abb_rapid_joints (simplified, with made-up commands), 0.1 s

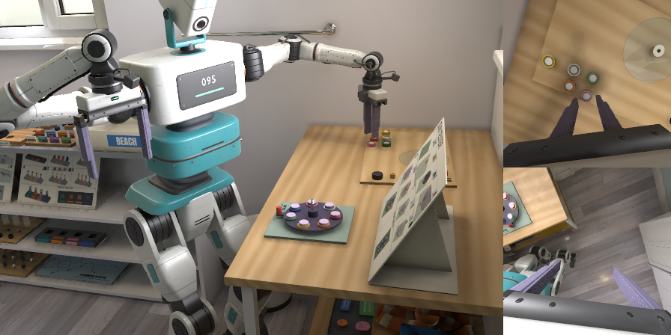R joints 168 84 -129 128 -59 115 -131, 262 -359 304, 0 0 -100, 0 -100 0, 128. L joints 96 112 -103 90 -92 82 -138, 220 662 63, 0 0 -100, 90 -44 0, 43. Torso joints 334. Base. Camera 1287 -889 748, -68 61 -40, 69 72 -7
T_ROB_R: MoveAbsJ [168.4,83.6,-129.2,127.9,-58.6,115.3,-131.4], v10, fine, tool0;
T_ROB_R: g_MoveTo 128.0;
T_ROB_L: MoveAbsJ [96.0,112.2,-103.5,90.3,-92.1,82.2,-137.8], v10, fine, tool0;
T_ROB_L: g_MoveTo 43.3;
Set_torso [334.4];
Set_base [0.0,0.0,0.0];

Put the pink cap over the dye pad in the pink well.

T_ROB_L: MoveAbsJ [95.9,112.0,-104.0,89.7,-91.9,81.6,-138.2], v40, fine, tool0;
